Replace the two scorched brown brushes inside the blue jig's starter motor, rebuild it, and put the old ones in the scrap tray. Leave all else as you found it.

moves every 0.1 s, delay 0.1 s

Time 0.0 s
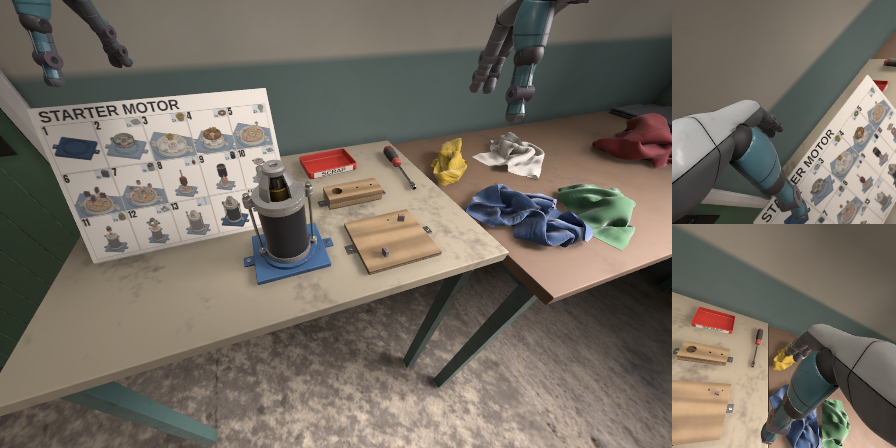C544 R562528359500600500509500600119t521486652i530630654m506630655e647524275 L392521378500600500491500400119t522514652i530370654m506370654e341540279

hold
R500498500 L500498500
R500493499e498499502 L500493499e503500504
R500486499e497496503 L500486499e506497506
R500480499e496490502 L500480499e507491506
R500476500e496483501 L500476500e506485505
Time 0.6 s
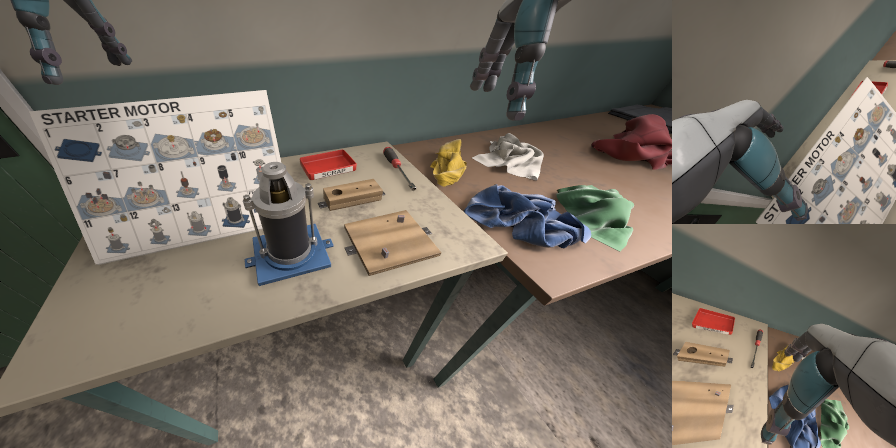C544 R562527359500600500509500600119t521486652i530630654m506630655e646525277 L392521379501600501490501400119t522514652i530370654m506370654e343542282

R500472500e496480502 L500472499e507483507
R500471500e496480502 L500471500e508483509
R500476500501500500500e497482501 L500476500e506485506
R500482500e498485499 L501482501501500500500e504486503
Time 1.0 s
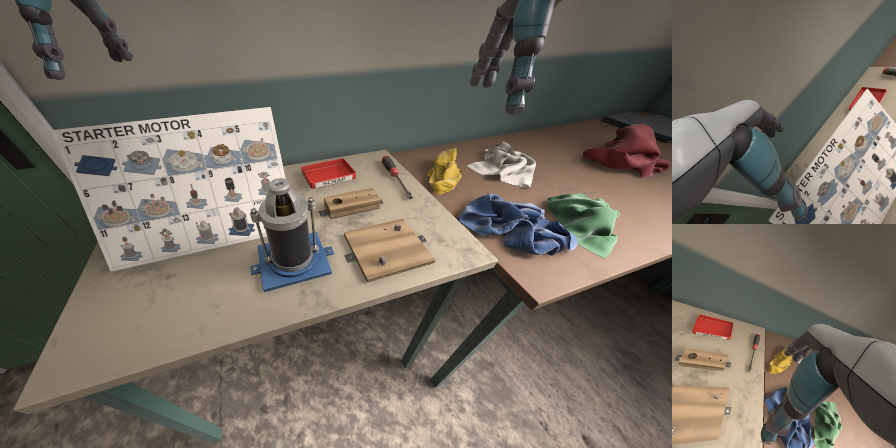C544 R562525361500600500509500600119t521486652i530630654m506630655e644526280 L392518381501600501490501400119t522514652i530370654m506370654e346544287

R500482500e498484499 L500481500e503485501
R500478500e498480500 L500478500e504482502
R500476500e497479500 L500477499e505481503
R500477500e498479499 L500477500e504481502
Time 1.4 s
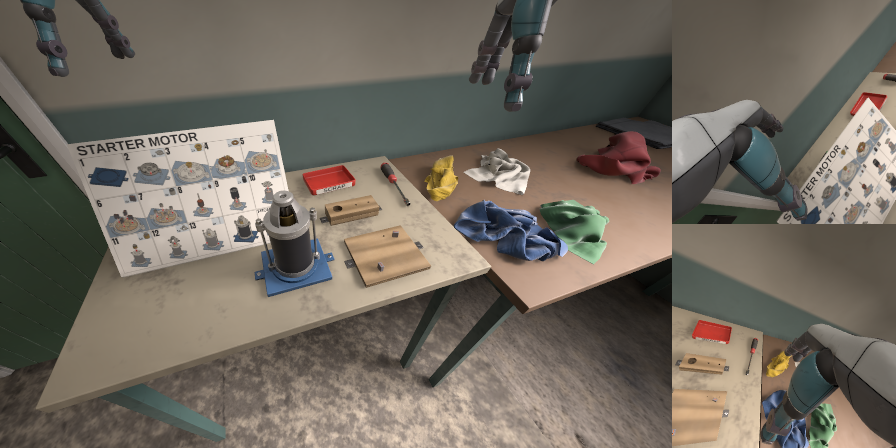C544 R562525363500600501509499600119t521486652i530630654m506630655e644528281 L392519383501600502491502400119t522514652i530370654m506370654e347546289

R500478500e498478499 L500477500e504480502
R500478500e498479499 L500478500e504480502
R499479500e498479499 L500479500e504481501
R499477500e498477498 L500477500e504479501
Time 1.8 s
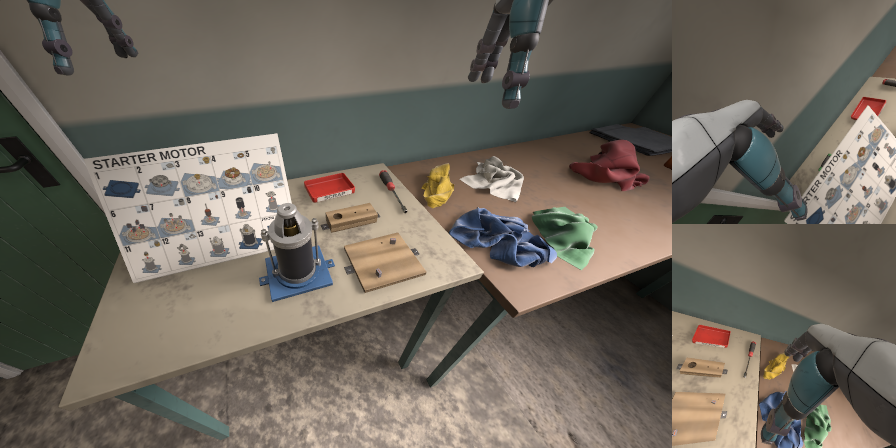C544 R563525366500600501509499600119t521486652i530630654m506630655e643528284 L392519385501600502491502400119t522514652i530370654m506370654e349547293

R500476500e498476497 L500477500e504479501
R501478500e498478497 L500478500e504479501
R501482500e498480497 L500481500e505482501
R500485500e499481496 L501485501e504483499
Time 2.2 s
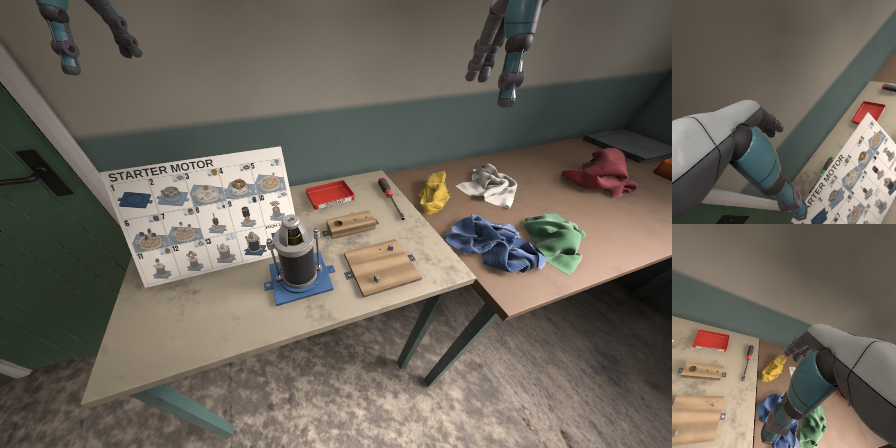C544 R563526368500600501509499600119t521486652i530630654m506630655e643530285 L393519388501600501491502400119t522514652i530370654m506370654e351549296

R500491501499500500500e499485496 L501491502499500500500e503487498
R500499501 L500498502e504495501
L500502501
R500501501
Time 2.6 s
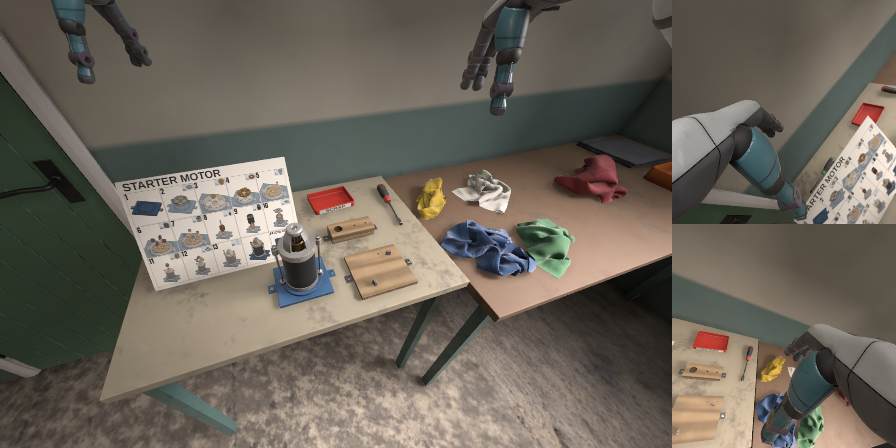C544 R563531372500600500509500600119t521486652i530630654m506630655e643533287 L393524392501600500491500400119t522514652i530370654m506370654e353554299

hold
hold
hold
B500497506
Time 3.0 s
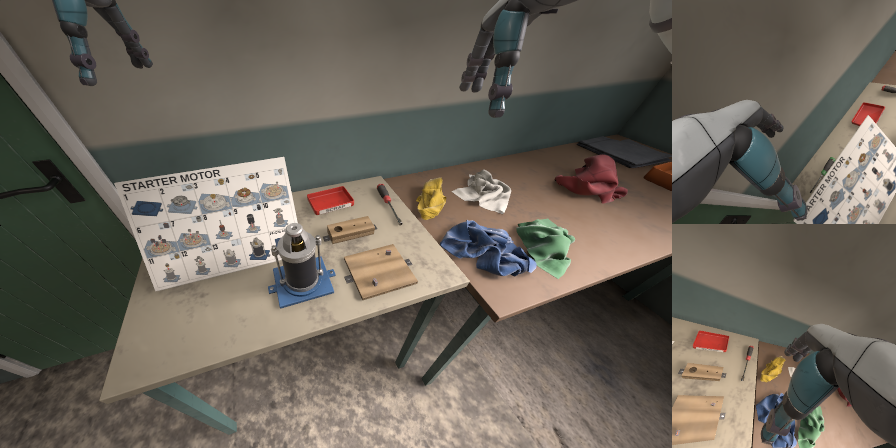C544 R563531372500600500509500600119t521486652i530630654m506630655e643533287 L393524391501600500491500400119t522514652i530370654m506370654e353554299

B499491518
B499483534
B499476547
B499470558
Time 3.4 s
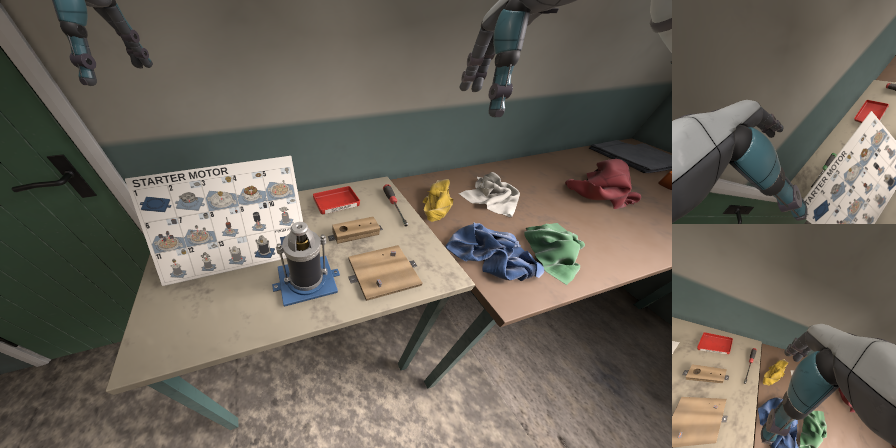C544 R563531372500600500509500600119t521486652i530630654m506630655e643533287 L393525391501600500491500400119t522514652i530370654m506370654e353554298

B499466565
B499465569
B499466569
B499468564
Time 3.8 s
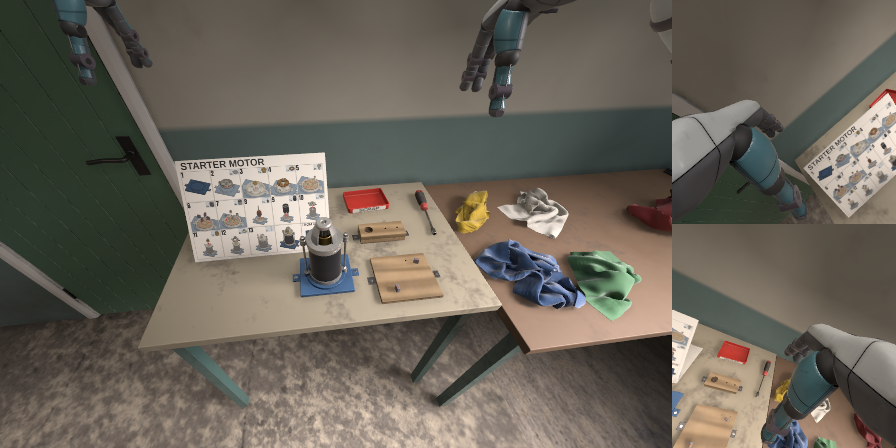C544 R563531372500600500509500600119t521486652i530630654m506630655e643533287 L393524391501600501491501400119t522514652i530370654m506370654e353554299

B499472556
B499478544
B499485531
B499493515
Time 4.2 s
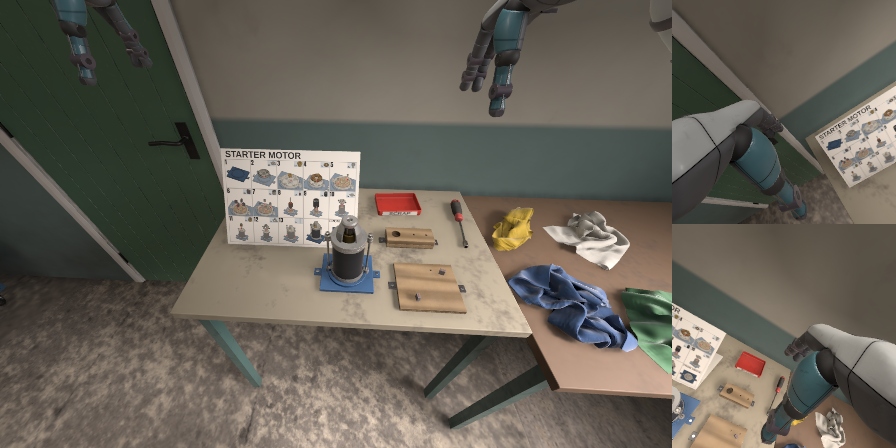C544 R563531372500600500509500600119t521486652i530630654m506630655e642533288 L393524391501600501491501400119t522514652i530370654m506370654e352554297

hold
hold
hold
hold
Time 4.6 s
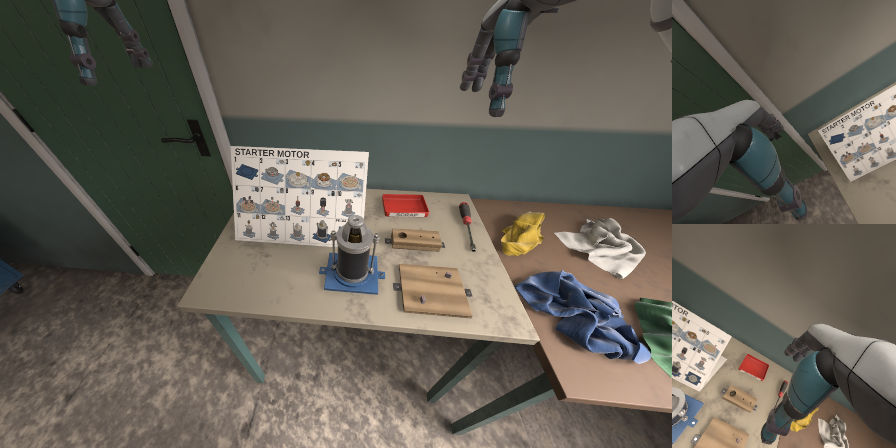C544 R563531372500600500509500600119t521486652i530630654m506630655e643533287 L393524391501600501491501400119t522514652i530370654m506370654e353554299

hold
hold
hold
Li501500500m501500500
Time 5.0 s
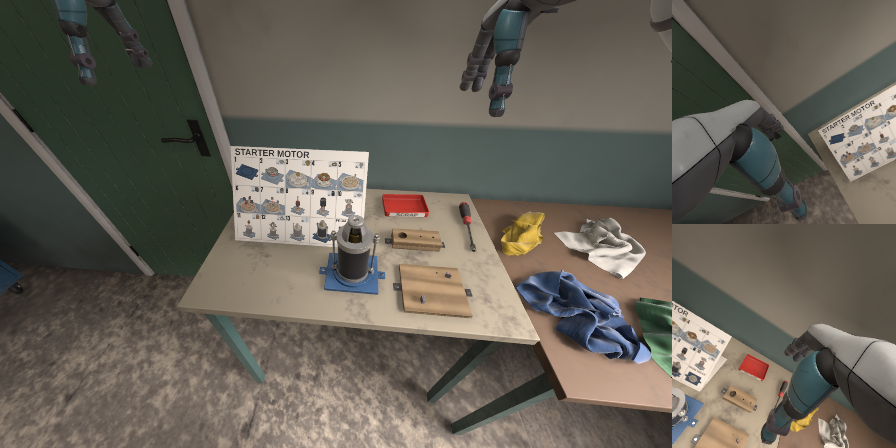C544 R563531372500600500509500600119t521486652i530630654m506630655e643533287 L393524391501600501491501400119t522514652i530370654m506370654e353554299

Li503500500m502500500
Li503500500m503500500
hold
Li501500500
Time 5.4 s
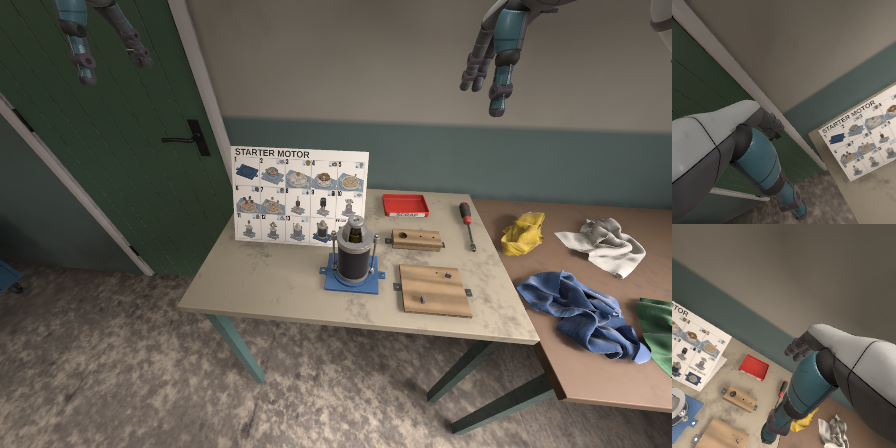C544 R563531372500600500509500600119t521486652i530630654m506630655e643533287 L393524391501600500491501400119t522514652i533371654m508370654e353554299

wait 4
R499501500500500501500
R497503499499500502500
R495504498498500503500
R492505498497500505500e501500499
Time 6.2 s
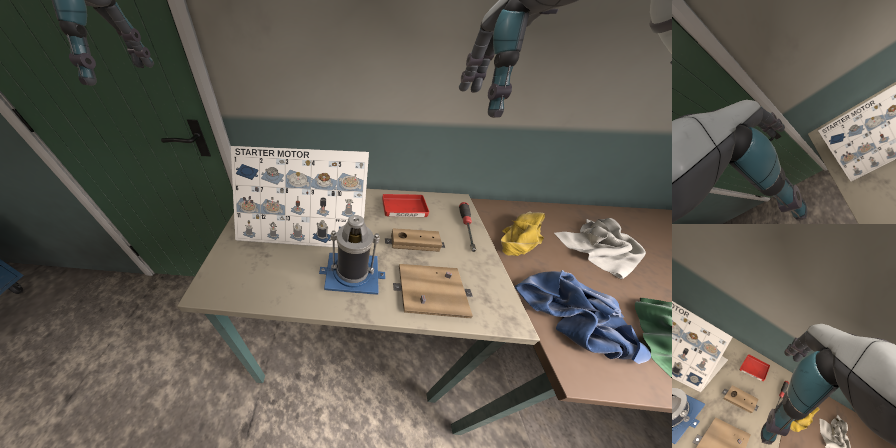C544 R562531372498600499509501600119t521486652i530630654m506630655e643533287 L393524391501600501491501400119t522514652i533371654m509370654e353554299

R490507498497499506500e501498498
R489508497496499507500e503501497
R487508496495500509500e502502498
R486510495494501511500e502504498
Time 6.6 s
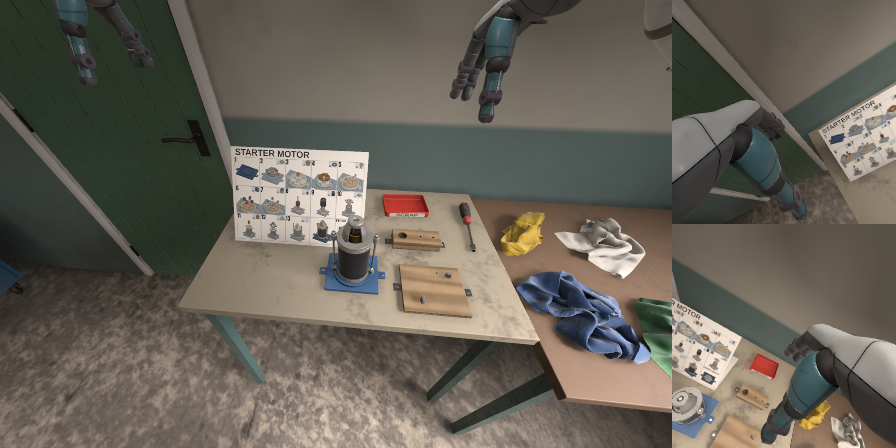C544 R559534371491599495508505600119t521486652i530630654m506630655e643533286 L393524391501600501491501400119t522514652i533371654m509370654e353554299

R483509494494501512500e502502497
R482511493492500513500e502502497
R480509492491501514500e502503498
R479508491490502515500e503503497
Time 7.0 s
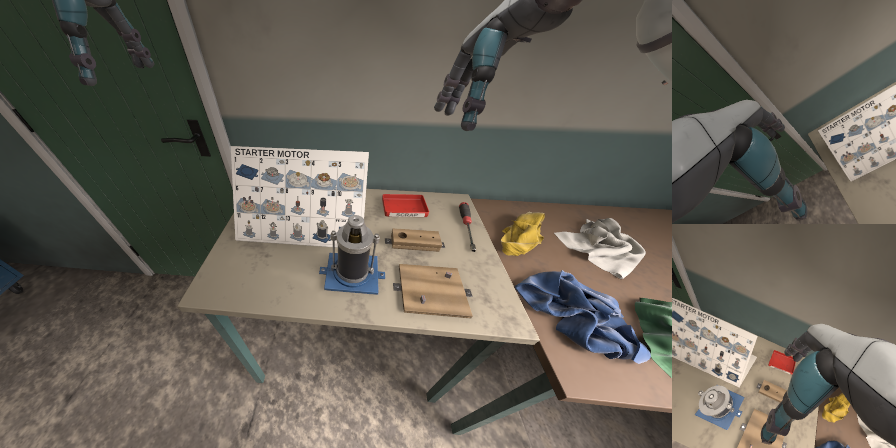C544 R551538368475596486507516598119t521486652i530630654m506630655e644534286 L393524391501600501491501400119t522514652i533371654m509370654e353554299

R478508490489503517500e503503496
R477504490488503518500e504504495
R477504488487504519500e503505496
R476502488485505520500e504504495
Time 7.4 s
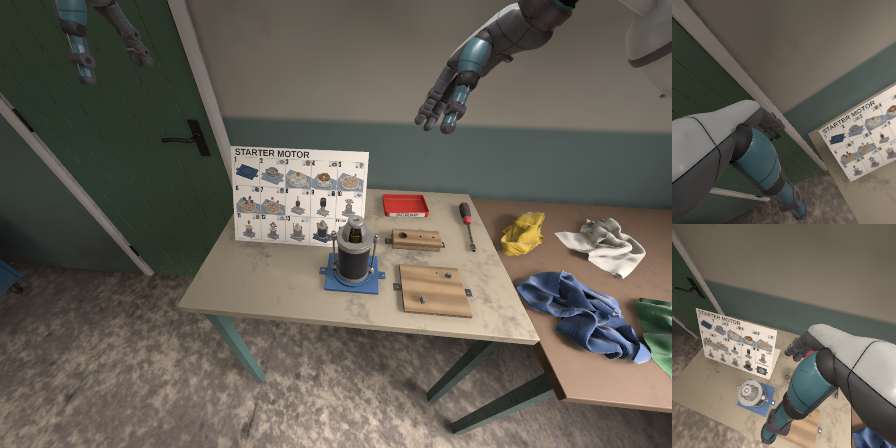C544 R541540363454585473505532595119t521486652i530630654m506630655e645535284 L393524391501600501491501400119t522514652i533371654m509370654e353554299

R476499489483506521500e504504495
R477496490481507522500e504505495
R479494491479508522500e504506495
R480489493478509523500e505505493
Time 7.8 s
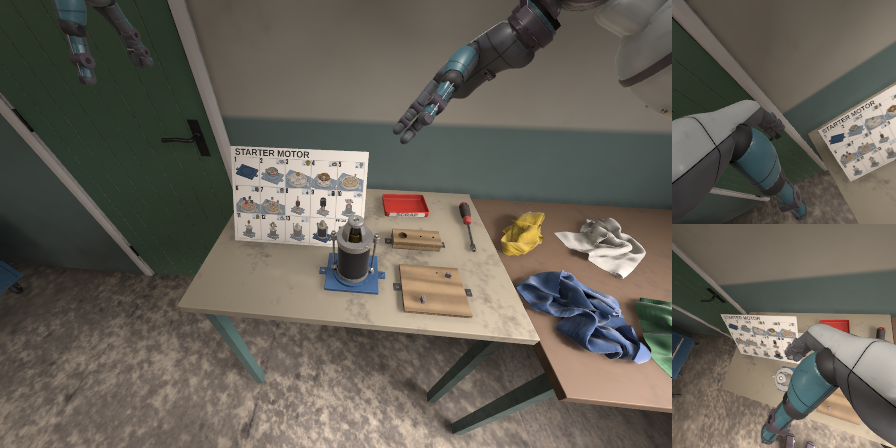C544 R530539358430560461499554584119t521486652i530630654m506630655e646537283 L393524391501600500491501400119t522514652i533371654m509370654e353554299

R482487495476511523500e504506494 L500500500
R485485498474511523500e505506493
R489483502472512524500e505506493
R492481507471513524500e505506493
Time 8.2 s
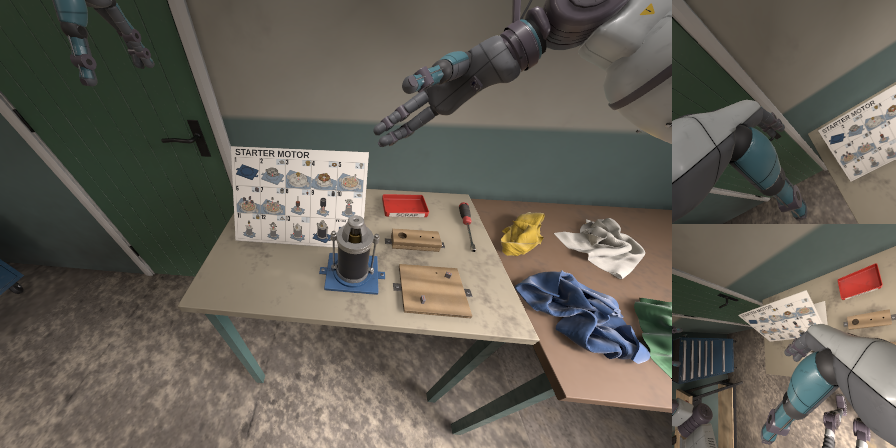C544 R522532356412521458489577563119t521486652i530630654m506630655e648539281 L393524392501600500491501400119t522514652i533371654m509370654e353554299

R496480512469513524500e505506493
R500480516468513524500e504505494
R504481519467513523500e505505492
R508482521466512523500e505505492
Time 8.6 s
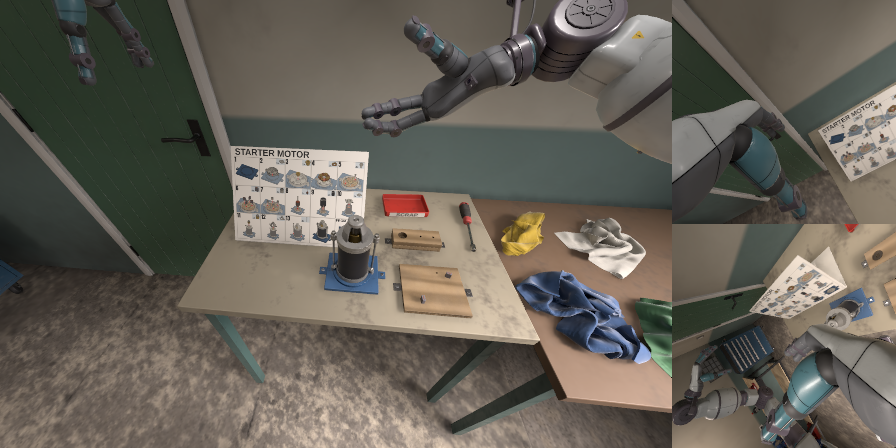C544 R519521361407470480466591525119t521486652i530630654m506630655e650541278 L393524391501600501491501400119t522514652i533371654m509370654e353554299

R511483523466511523500e505503492
R514486524466510522500e505503492
R516487524467510521500e505502492
R518489524468509521500e505501492
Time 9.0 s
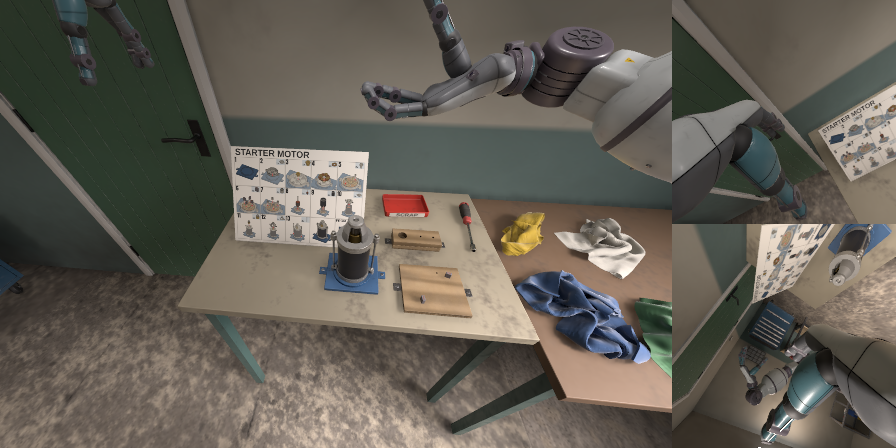C544 R524513371418443511443582493119t521486652i530630654m506630654e651542276 L393524391501600501491501400119t522514652i533371654m509370654e353554299

R519492522469508521500e505500492
R519494521470507520500e504498493
R520498521471506520500e504498493
R522500522471506519500e505497491
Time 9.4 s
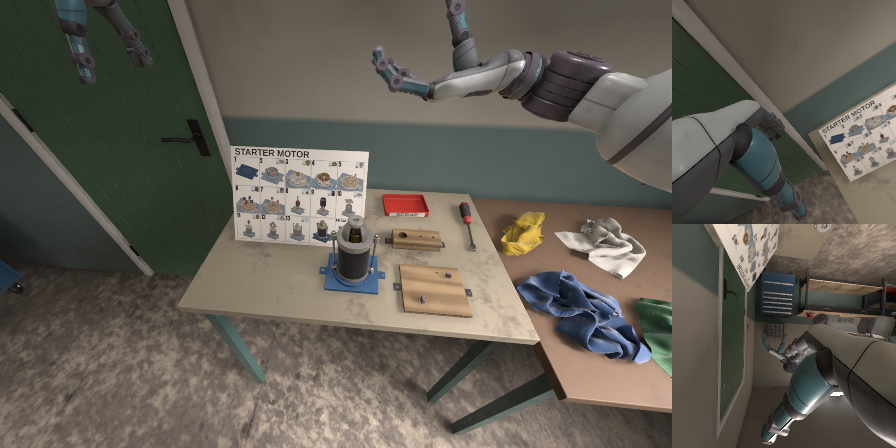C544 R533509383442436551419549468119t521486652i530630654m506630654e654541271 L393524391501600501491501400119t522514652i533371654m509370654e353553299

R524503524471507519500e505498491
R527505526472509518500e505498491
R532507529472511517500e505498491
R539506532473514515500e505497491
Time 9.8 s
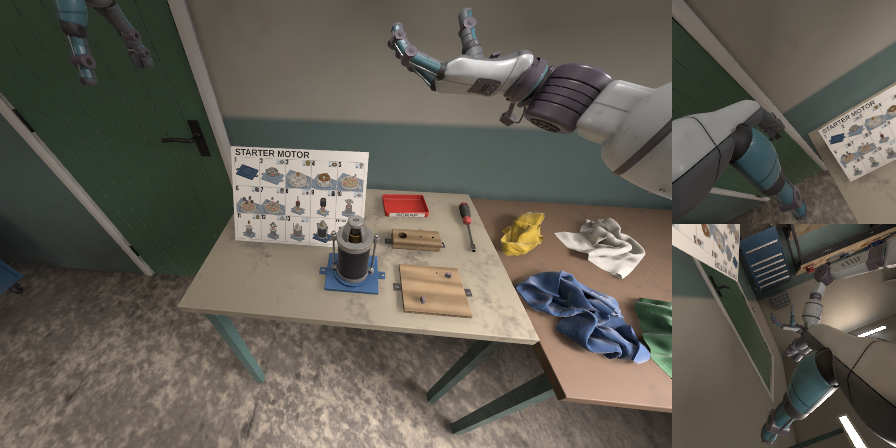C544 R544511395464451579407511465119t521486652i530630654m506630654e655541268 L393524391501600500491501400119t522514652i533371654m509370654e353554299

R547505535474518513500e504496492
R554504535476520509500e504496492
R557501531478520505500e504496492
R556501525480519502500e504497492
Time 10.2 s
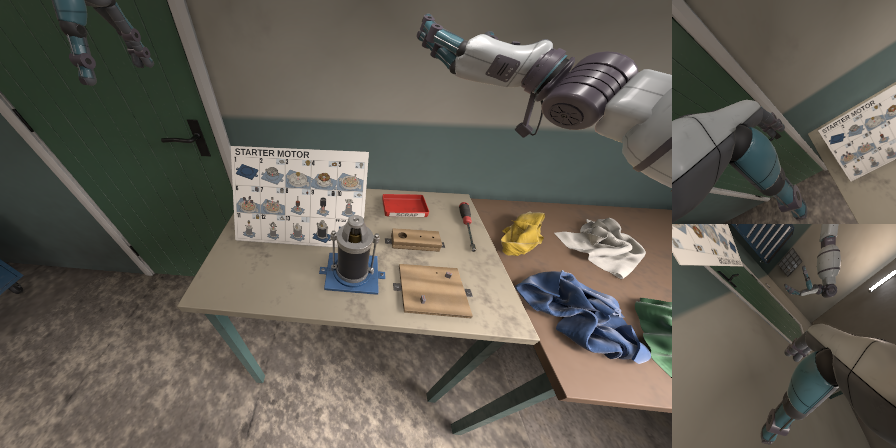C544 R565514410492479598402486489119t521486652i530630654m506630654e657538265 L393524391501600501491501400119t522514652i533371654m509370654e353554299

R554499518482518500500
R550500511482515499500e502498495
R547502505482513499500e502498495
R543502499482511499500e502497495
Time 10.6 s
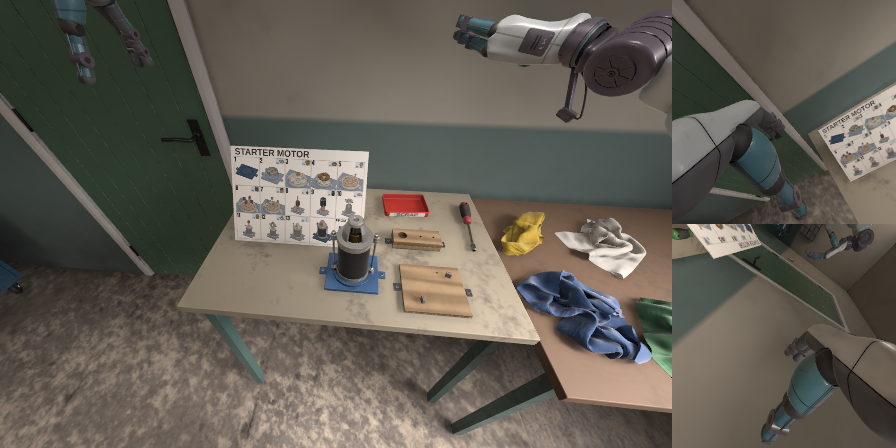C544 R585516417513502599402486513119t521486652i530630654m506630654e658537263 L393524391501600500491501400119t522514652i533371654m509370654e353554299

R539505494481509499500e502498496
R534506491481506499500e502497496
R529509489481504500500e501497498
R525509487482503501500e500497500
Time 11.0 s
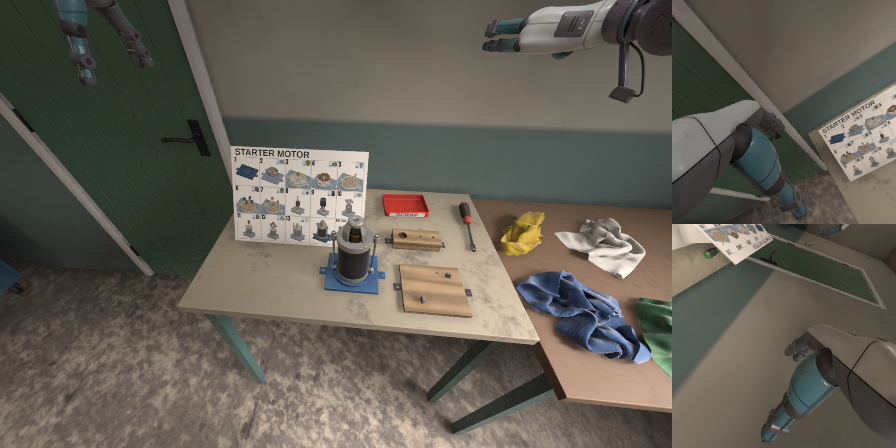C544 R601519415525527593404493527119t521486652i530630654m506630654e659536261 L393524391501600500491501400119t522514652i533371654m509370654e353554299

R522511486482502502500e499498502
R518515486481501502500e499499502
R515516486481500502500e498499504
R513518487482500503500e497501507
